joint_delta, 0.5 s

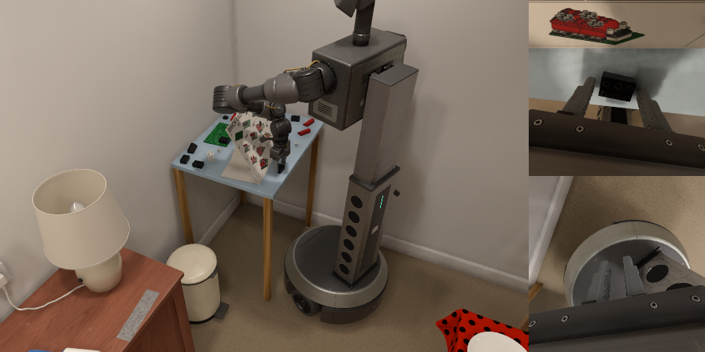R joints -3 7 -123 23 -2 -14 59, -71 -235 451, -16 0 -99, -89 43 15, 20. L joints 69 22 -126 128 -65 -42 29, 261 193 828, 0 0 -100, 27 -96 0, 61. Torso joints 849. Base. Camera -820 1315 2042, 56 -53 -63, -69 -73 0

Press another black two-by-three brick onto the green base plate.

L489505501485511495473475 B500500500
